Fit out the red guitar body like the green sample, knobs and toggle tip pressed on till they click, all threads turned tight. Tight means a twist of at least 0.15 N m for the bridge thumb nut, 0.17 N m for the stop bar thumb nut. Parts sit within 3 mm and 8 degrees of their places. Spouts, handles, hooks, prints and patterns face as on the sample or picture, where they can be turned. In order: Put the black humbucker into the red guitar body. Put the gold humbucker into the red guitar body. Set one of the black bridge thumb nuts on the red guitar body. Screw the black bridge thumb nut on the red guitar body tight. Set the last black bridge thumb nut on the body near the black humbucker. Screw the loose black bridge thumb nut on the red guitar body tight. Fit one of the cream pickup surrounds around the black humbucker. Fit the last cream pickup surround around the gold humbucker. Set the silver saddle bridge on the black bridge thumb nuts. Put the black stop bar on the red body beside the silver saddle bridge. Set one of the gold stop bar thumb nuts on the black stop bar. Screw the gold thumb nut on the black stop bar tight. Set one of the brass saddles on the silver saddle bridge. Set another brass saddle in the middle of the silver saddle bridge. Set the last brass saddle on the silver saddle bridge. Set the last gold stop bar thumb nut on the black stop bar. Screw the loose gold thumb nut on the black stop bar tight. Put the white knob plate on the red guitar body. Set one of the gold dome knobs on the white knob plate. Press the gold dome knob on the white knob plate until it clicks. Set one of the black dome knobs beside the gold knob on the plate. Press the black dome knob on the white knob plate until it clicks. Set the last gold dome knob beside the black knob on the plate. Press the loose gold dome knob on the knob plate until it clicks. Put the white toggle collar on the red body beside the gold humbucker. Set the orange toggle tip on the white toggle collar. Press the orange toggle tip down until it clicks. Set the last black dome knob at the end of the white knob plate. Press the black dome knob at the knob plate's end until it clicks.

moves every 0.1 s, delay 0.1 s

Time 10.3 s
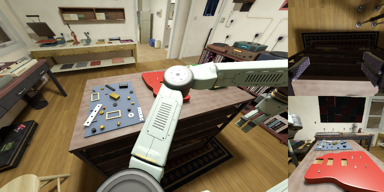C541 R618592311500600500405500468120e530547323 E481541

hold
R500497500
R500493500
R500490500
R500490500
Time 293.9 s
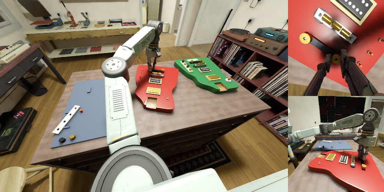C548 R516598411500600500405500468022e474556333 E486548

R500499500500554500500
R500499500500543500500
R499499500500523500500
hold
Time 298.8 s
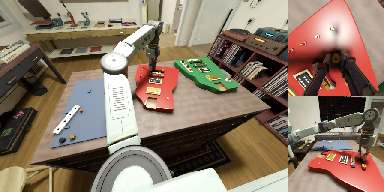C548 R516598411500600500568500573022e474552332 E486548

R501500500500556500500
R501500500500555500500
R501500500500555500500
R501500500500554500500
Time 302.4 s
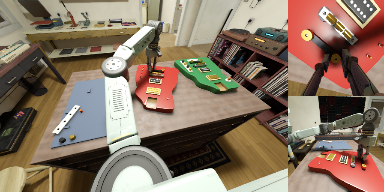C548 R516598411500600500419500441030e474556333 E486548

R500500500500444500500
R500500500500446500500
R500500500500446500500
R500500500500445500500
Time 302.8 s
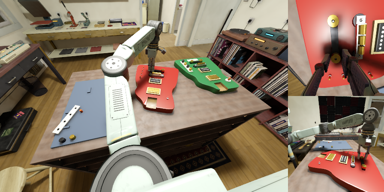C548 R516598411500600500484500401030e474555333 E486548

R500500500500446500500e500502501
R500500500500444500500
R500501500500445500500
R500500500500445500500
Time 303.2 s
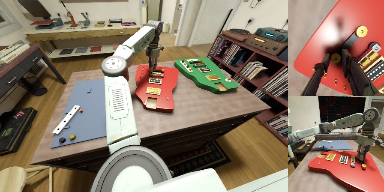C548 R516598411500600500559500419030e474555333 E486548

R500500500500445500500
R500500500500445500500
R500500500500446500500
R500499500500446500500
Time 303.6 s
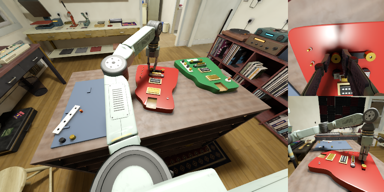C548 R516598411500600500599500485030e474554333 E486548

R500499500500446500500
R500500500500445500500
R500500500500446500500
R500500500500446500500
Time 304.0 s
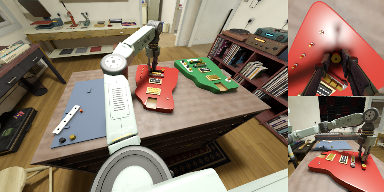C548 R516598411500600500581500559030e474553332 E486548

R500500500500458500500
R501500500500479500500
R501500500500493500500
R500500500
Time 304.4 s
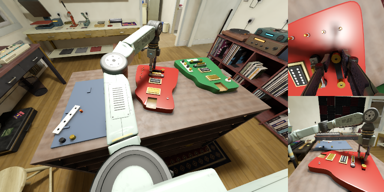C548 R516598411500600500535500594030e474552332 E486548

R499500500500500500470
hold
hold
hold
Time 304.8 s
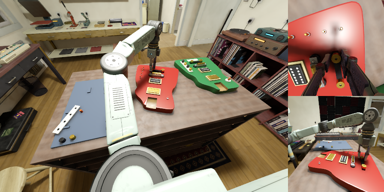C548 R516598411500600500534500594024e474552332 E486548

hold
hold
R501500500500512500500
R501500500500532500500
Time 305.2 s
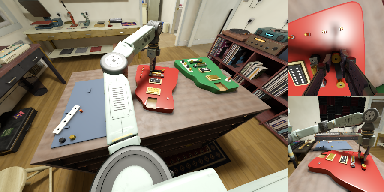C548 R516598411500600500534500594022e474552332 E486548

R501500500500547500500
R500500500500553500500
R500500500500552500500
R501500500500552500500
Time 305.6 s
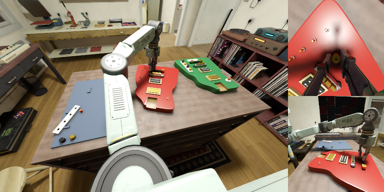C548 R516598411500600500580500560022e474553332 E486548

R501500500500554500500
R501500500500553500500
R501500500500553500500
R501500500500554500500
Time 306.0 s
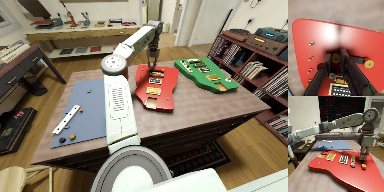C548 R516598411500600500599500489022e474554333 E486548

R501500500500554500500
R500500499500553500500
R500500499500552500500
R500500499500552500500
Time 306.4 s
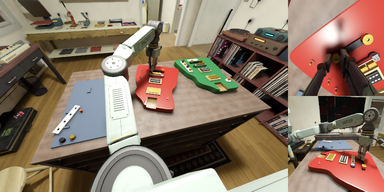C548 R516598411500600500564500423022e474555333 E486548

R500500499500553500500
R500500499500553500500
R500500499500553500500
R500500499500554500500
